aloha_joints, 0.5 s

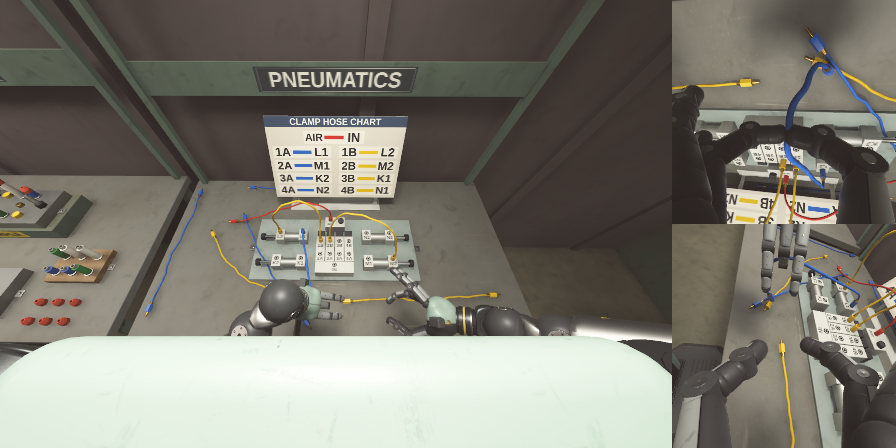R joints 49 87 -119 133 4 13 90, 244 -147 214, 22 86 -46, 92 -3 39, 30, tips 0 -24 145, 23 103 129, 0 23 147, -23 102 129. L joints -25 15 -32 139 -13 -95 -52, 274 63 170, 21 -15 -97, 17 98 -11, 0, tips 0 9 128, 23 -77 146, 0 -5 129, -23 -78 145. Torso joints 924. Base. Head 0 57. Camera 121 -3 818, 54 0 -84, 0 -100 0
[-0.439, 0.263, -0.556, 2.430, -0.227, -1.666, -0.903, 0.00, 0.000, 0.009, 0.128, 0.023, -0.077, 0.146, 0.000, -0.005, 0.129, -0.023, -0.078, 0.145, 0.857, 1.512, -2.070, 2.321, 0.074, 0.228, 1.578, 0.23, 0.000, -0.024, 0.145, 0.023, 0.103, 0.129, 0.000, 0.023, 0.147, -0.023, 0.102, 0.129, 0.924, 0.000, 0.000, 0.000, 0.000, 0.999]

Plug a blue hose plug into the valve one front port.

[-0.572, 0.098, -0.294, 2.490, -0.063, -1.856, -1.481, 0.00, 0.000, -0.009, 0.115, 0.023, -0.077, 0.146, 0.000, 0.021, 0.106, -0.023, -0.078, 0.145, 0.855, 1.515, -2.072, 2.324, 0.076, 0.228, 1.572, 0.24, 0.000, -0.024, 0.145, 0.023, 0.102, 0.129, 0.000, 0.023, 0.146, -0.023, 0.102, 0.129, 0.924, 0.000, 0.000, 0.001, 0.000, 0.999]
